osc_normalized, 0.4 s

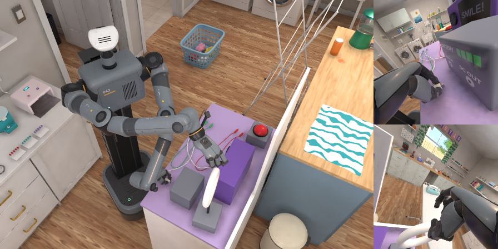R 737 129 1332, 22 11 -97, 97 6 23, 16, tips 17 24 108, 26 69 109, 6 44 75, -13 40 67. L 469 35 864, 16 27 -95, 43 -89 -18, 0, tips 23 -45 122, 25 -66 127, 6 -44 75, -13 -41 67. Base. Camera 1238 -350 2421, -52 35 -78, 55 83 1

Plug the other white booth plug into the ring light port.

[0.000, 0.000, 0.000, 0.000, 0.000, 0.000, 0.67, 0.000, 0.000, 0.000, 0.000, 0.000, 0.000, 0.000, 0.000, 0.000, 0.000, 0.000, 0.000, 0.002, -0.005, 0.025, 0.000, 0.000, 0.000, 1.00, -0.026, 0.002, -0.015, 0.000, 0.000, 0.000, 0.000, 0.000, 0.000, 0.000, 0.000, 0.000, 0.000, 0.000, 0.000]
